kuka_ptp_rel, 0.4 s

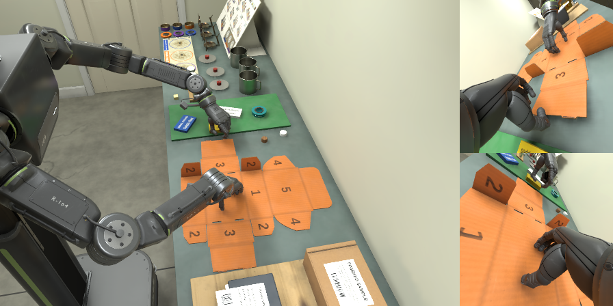R joints 50 26 -69 72 72 -46 -27, 557 -50 14, 1 1 -100, 47 88 1, 55, tips 11 3 104, 17 71 105, 4 72 105, -10 74 102, -24 76 91. L joints 42 47 -58 75 101 -39 -54, 569 215 42, 12 -18 -98, -57 80 -22, 15, tips 17 -21 89, 14 -61 91, 5 -36 63, -8 -34 55, -18 -33 50. Torso joints 831. Base. Camera 494 -758 889, 8 72 -69, 99 -12 -2

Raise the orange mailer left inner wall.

R: PTP_REL {A1 0.00, A2 -0.02, A3 -0.02, A4 0.01, A5 -0.05, A6 0.00, A7 0.05}
R: GRIP(53.3)
L: PTP_REL {A1 -0.69, A2 -0.58, A3 0.38, A4 -1.50, A5 0.98, A6 0.04, A7 -2.10}
L: GRIP(18.2)
L: SET_thumb({thumb_x -0.9, thumb_y 0.8, thumb_z 0.0})
